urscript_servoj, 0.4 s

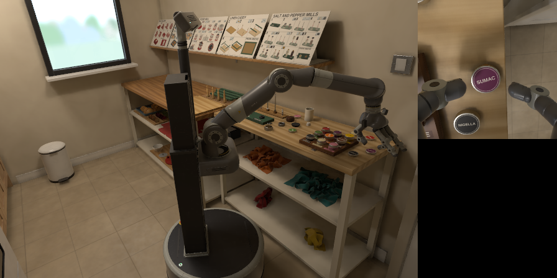R joints 4 47 -11 57 -13 80 30, 791 -114 40, 15 -1 -99, 39 -92 7, 54, tips 0 -39 162, 30 123 158, 0 37 164, -30 124 157. Torso joints 566. Base. Camera 3 -1243 675, 2 91 -42, 100 -5 -8
servoj([0.0615, 0.8175, -0.1991, 1.0031, -0.2205, 1.4035, 0.5165])
rq_move(165)
set_thumb([0.000, -0.039, 0.162])
set_index([0.030, 0.123, 0.158])
set_middle([0.000, 0.037, 0.164])
set_ring([-0.030, 0.124, 0.157])
set_torso([0.566])
set_base([0.000, 0.000, 0.0000])

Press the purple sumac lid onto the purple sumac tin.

servoj([0.0582, 0.8168, -0.2014, 1.0042, -0.2221, 1.4053, 0.5210])
set_index([0.030, 0.125, 0.157])
set_middle([0.000, 0.038, 0.164])
set_base([0.000, 0.000, 0.0003])
